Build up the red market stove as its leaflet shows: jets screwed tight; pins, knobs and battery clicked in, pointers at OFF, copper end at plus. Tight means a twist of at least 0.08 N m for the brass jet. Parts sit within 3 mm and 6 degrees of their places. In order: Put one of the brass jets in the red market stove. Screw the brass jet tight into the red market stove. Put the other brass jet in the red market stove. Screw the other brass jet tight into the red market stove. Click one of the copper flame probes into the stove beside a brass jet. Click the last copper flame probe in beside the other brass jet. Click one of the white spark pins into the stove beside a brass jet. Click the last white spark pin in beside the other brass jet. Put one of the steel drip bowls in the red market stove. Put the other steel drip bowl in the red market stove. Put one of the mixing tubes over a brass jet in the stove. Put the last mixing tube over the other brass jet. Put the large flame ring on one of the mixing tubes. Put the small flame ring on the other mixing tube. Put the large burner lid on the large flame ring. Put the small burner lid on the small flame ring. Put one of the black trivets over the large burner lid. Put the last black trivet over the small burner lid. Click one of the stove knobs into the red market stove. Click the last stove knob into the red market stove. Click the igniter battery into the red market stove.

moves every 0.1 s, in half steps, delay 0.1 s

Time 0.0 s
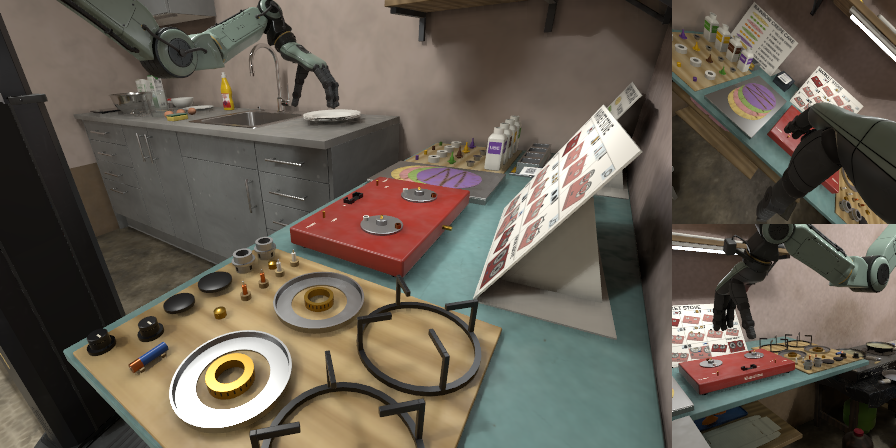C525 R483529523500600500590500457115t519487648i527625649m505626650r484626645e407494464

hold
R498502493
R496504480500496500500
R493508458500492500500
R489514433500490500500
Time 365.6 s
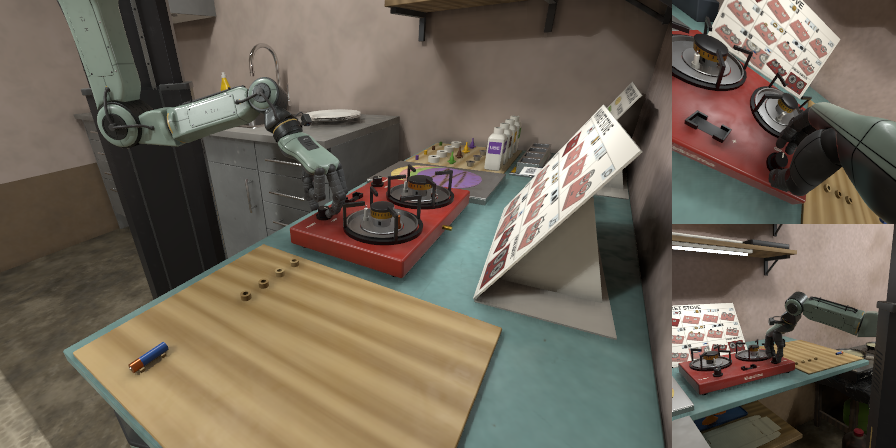C525 R491575429501600497576497436037t520528649i531583650m508584650r487548578e379530454

R500488500
R500472500
R500452500
R500438500
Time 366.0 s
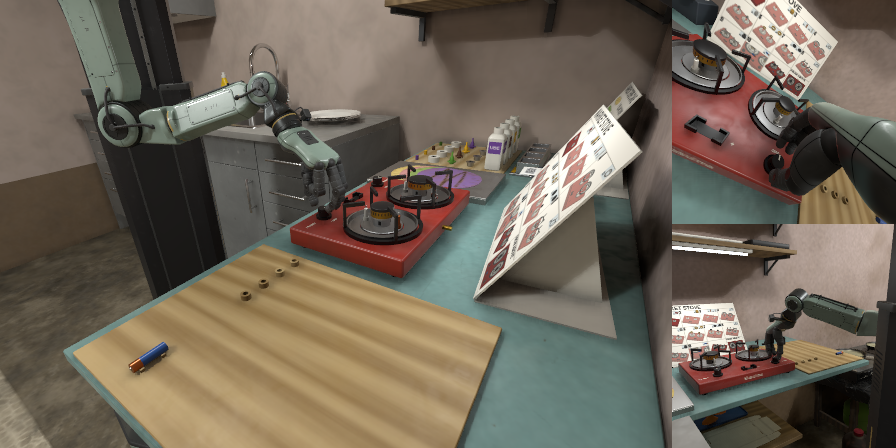C525 R491571429501600497576497435036t520528649i531583650m508584650r487549579e380530454

R500446500
R502464501
R502484501
R500496500
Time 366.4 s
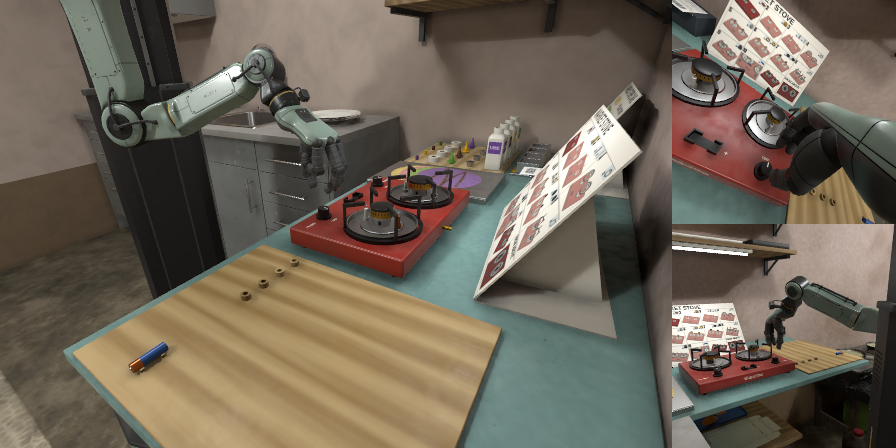C525 R491561429501600497576497436036t520528649i531583650m508584650r487549579e382529454

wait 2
Rt500499500i500502501m500499500
Rt500490502i498513503m499490496
Rt500476502i496523503m498477475
Rt500467500i493534499m499470453
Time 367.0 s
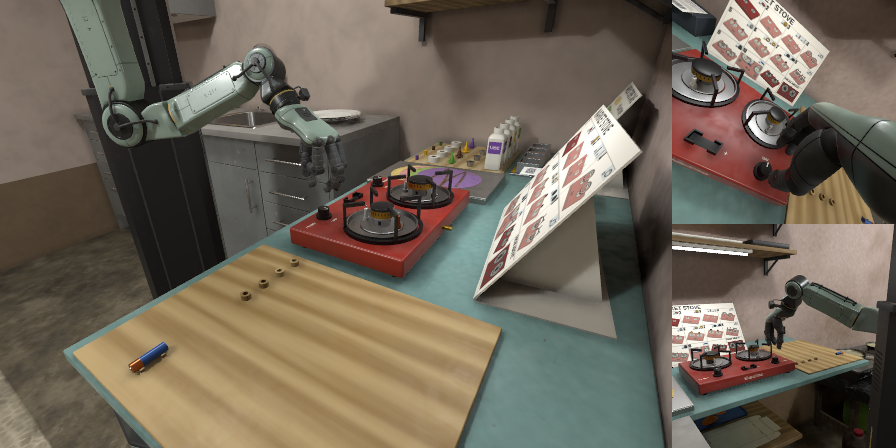C525 R491561429501600497576497436042t520523650i530591652m508578647r487549579e382529454

Rt500473498i491526497m500480449
Rt500480496i493518495m501492470
Ri495507497m501500486
Rm501500494
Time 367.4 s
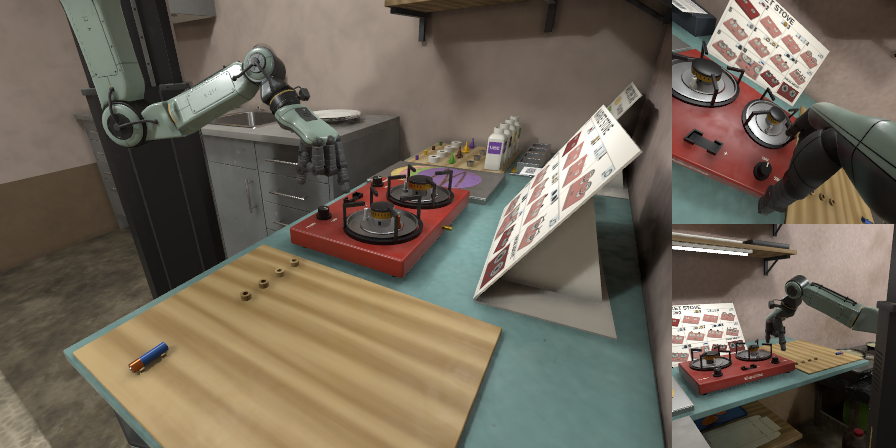C525 R491561429501600497576497436077t519491648i521621650m507553595r487549579e382529454

hold
Rt500499500
R498498495t500509502i500499500
R490496486t500512502i500495500
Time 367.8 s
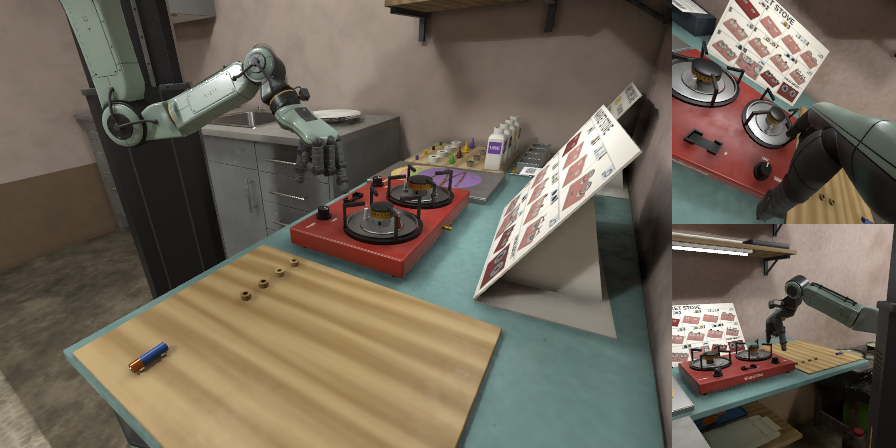C525 R491561429501600497576497436080t519487647i520620650m508553590r487549579e382529454

R479494468t500515501i500493500
R468494447500498500500t500512500i500495499
R456496426t500510500i500497498
R448502412500498500500t500509500i500496499
